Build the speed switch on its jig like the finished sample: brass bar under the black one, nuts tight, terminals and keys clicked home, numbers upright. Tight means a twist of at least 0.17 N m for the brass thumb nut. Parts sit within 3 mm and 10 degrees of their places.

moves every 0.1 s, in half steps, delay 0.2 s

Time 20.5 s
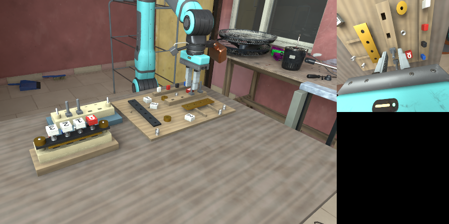C528 R526588466499600499442500582028

hold
hold
R500498502
hold
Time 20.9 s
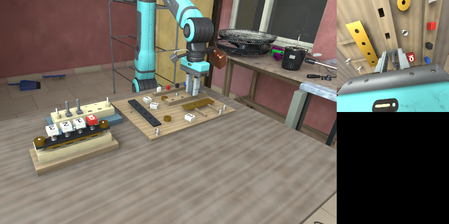C528 R526592466500600500442500582028

hold
hold
R500498502500500500472
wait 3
R498498502
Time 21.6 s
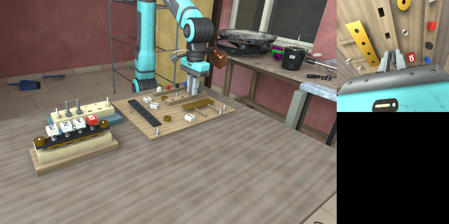C528 R526593466500600500442500582016

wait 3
R500474502
R498448502
R494412498
R482394491
R449396472
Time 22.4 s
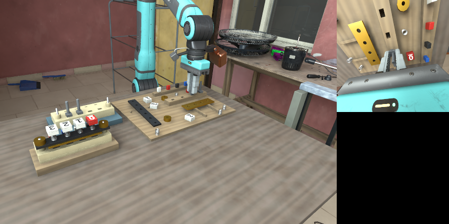C528 R526589466500600500442500581016

R412416451
R384442434
R372460426
R368474424500500502500
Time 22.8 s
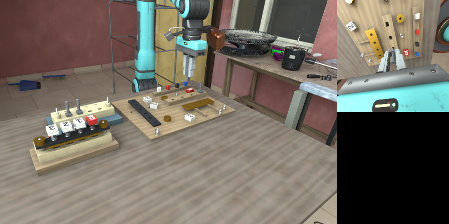C528 R519572462501600500442501581016

R368482422
R368492422
R368496422
R366502422
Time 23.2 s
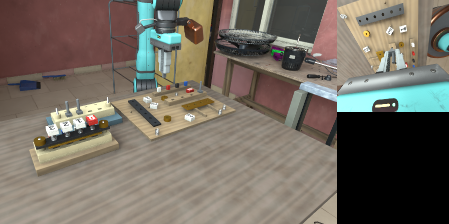C528 R496566448501600500442500581016

R366508424
R366516424
R370522424
R376530428
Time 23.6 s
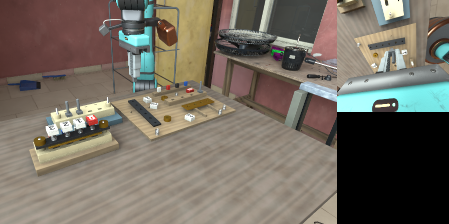C528 R473566434501600500442500581016

R390538435
R414550453
R443558470
R472556487
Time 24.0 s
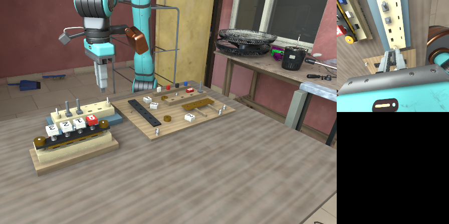C528 R451571420501600500442500581016

R490546496
R498526500
hold
R500500502
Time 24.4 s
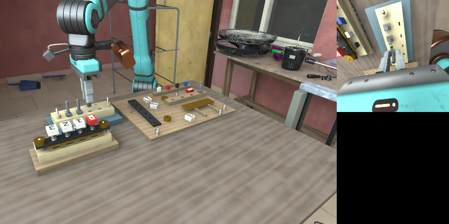C528 R443581416500600500442500581016

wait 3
R500498502
R502502502
R502506502
R500510504
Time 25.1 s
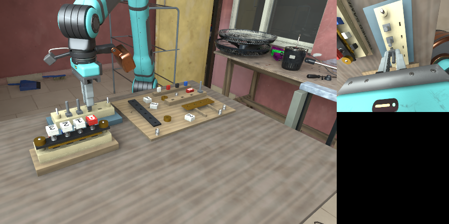C528 R443583416500600500442500581016

R500512504
R498512504
R500512502
R500512502
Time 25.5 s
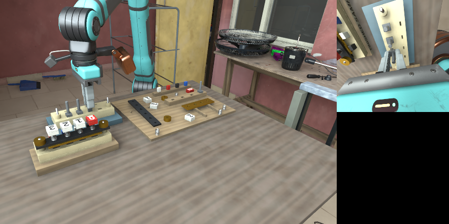C528 R443585416500600500442500581016

R500510502
R500506502
hold
hold
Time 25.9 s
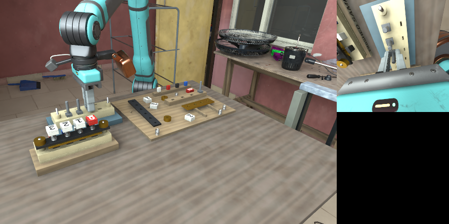C528 R443588416500600500442500581016

R500498504500500500512
hold
hold
hold
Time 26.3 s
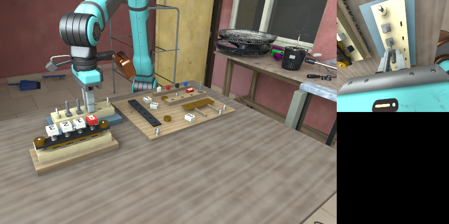C528 R443588416500600500442500581027

R500496502
R504480504
R512458510
R537438525
R563432542
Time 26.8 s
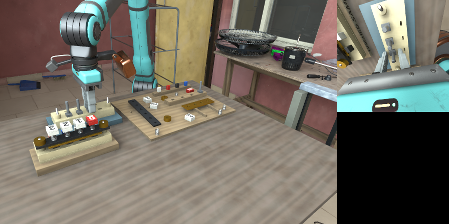C528 R444587416500600500442500581028

R594438561
R614450573
R625466580
R629476582
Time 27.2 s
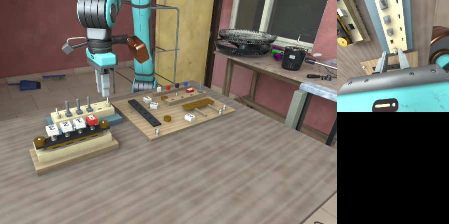C528 R456576424500600500442500581028

R631488582
R633494582
R633502582
R631504582
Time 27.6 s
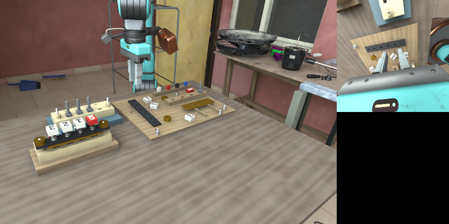C528 R479572438499600500442500582028

R631510582
R631516582
R631522582
R629528580
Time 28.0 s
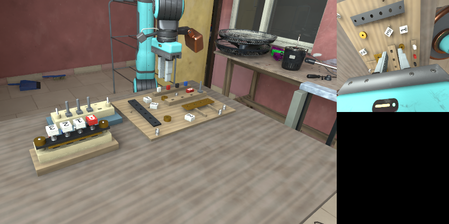C528 R502574452499600500442500582028

R622536576
R612544571
R588554555
R561560538
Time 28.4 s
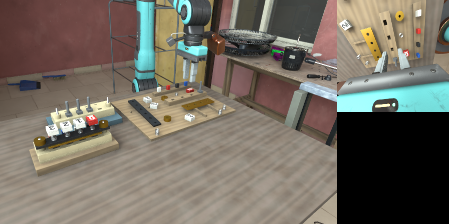C528 R525579466499600500442500582028

R533558521
R514550510
R502530504
hold
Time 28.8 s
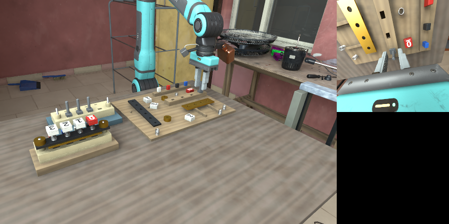C528 R535590473499600500442500582028

hold
hold
hold
R500498502500500500472
hold
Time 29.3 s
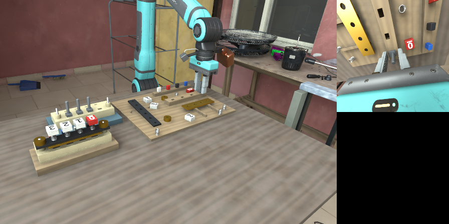C528 R535593473500600500442500581028

hold
hold
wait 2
R500474502
R498448500
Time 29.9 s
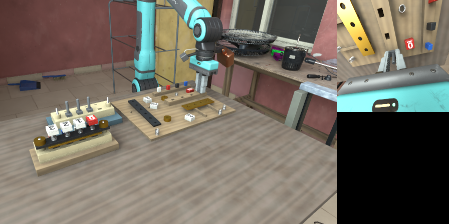C528 R535593473500600500442500581016

R490414496
R474398487
R439406466
R404426445
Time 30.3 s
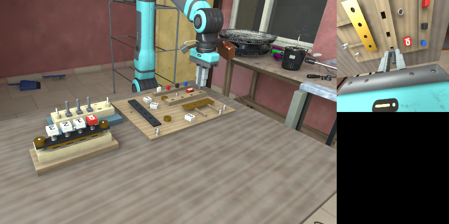C528 R534583472500600500442500581016

R378452428
R370466422
R365478420
R366486422
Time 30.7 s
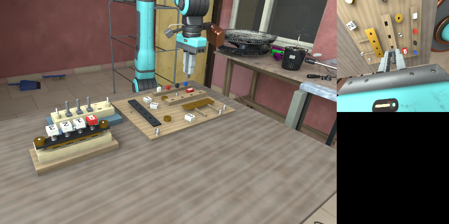C528 R518570462501600500442500581016

R366490422
R366494422
R365500420
R363504420
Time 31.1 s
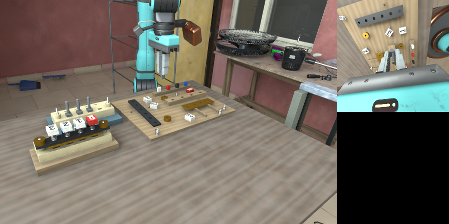C528 R495568448501600501442500581016

R365510420
R366516422
R374524428
R384532434
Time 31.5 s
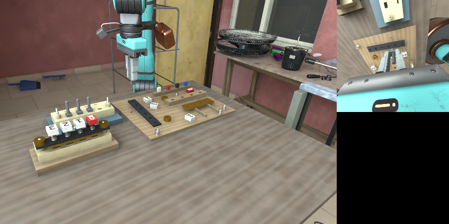C528 R471569433501600500442500581016

R412546449
R441556466
R470556485
R488546496
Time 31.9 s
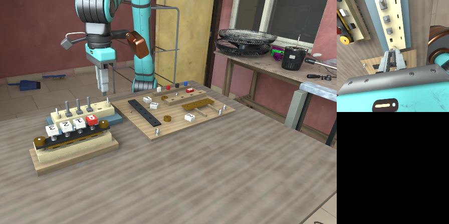C528 R452575422500600500442500581016

R496526502
R500510502
hold
hold
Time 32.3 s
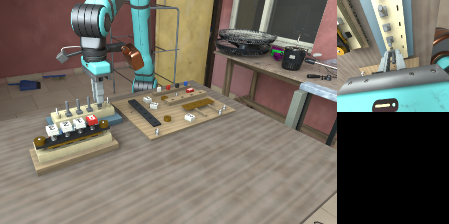C528 R449583420500600500442500581016

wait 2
R500500502
R500502502
R500508502
R500510502
R500512502
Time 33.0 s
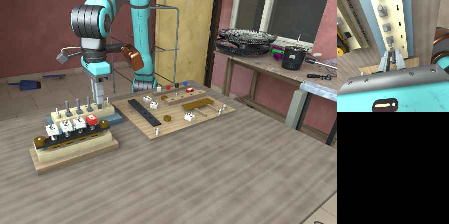C528 R449584420500600500442500581016

R500510502
R500510502
R500510502
R500510504
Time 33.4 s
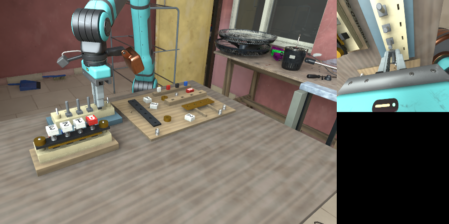C528 R450586420500600500442500581016

R500508504
hold
hold
R500498502500500500530
